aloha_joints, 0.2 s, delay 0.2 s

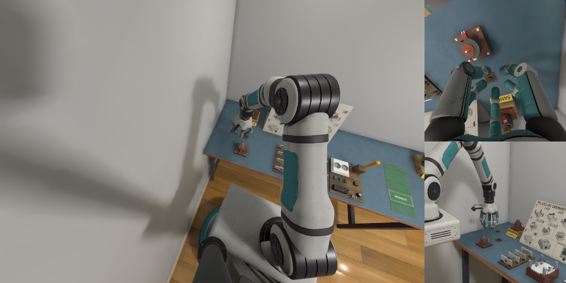R joints -31 45 97 -1 38 12, 541 282 948, 0 -2 -100, 94 34 0, 36, tips 0 -26 147, 25 -8 147, 16 21 147, -15 21 147, -24 -8 147. Torso joints 810. Base. Camera 2 217 1738, 44 21 -87, 43 -90 0
[-0.535, 0.791, 1.692, -0.025, 0.663, 0.212, 0.23, 0.000, -0.026, 0.147, 0.025, -0.008, 0.147, 0.016, 0.021, 0.147, -0.015, 0.021, 0.147, -0.024, -0.008, 0.147, 0.810, 0.000, 0.000, 0.000]

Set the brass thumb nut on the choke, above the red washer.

[-0.541, 0.972, 1.338, -0.015, 0.830, -0.098, 0.23, 0.000, -0.026, 0.147, 0.025, -0.008, 0.147, 0.015, 0.021, 0.146, -0.016, 0.022, 0.147, -0.024, -0.008, 0.147, 0.810, 0.000, 0.000, 0.000]
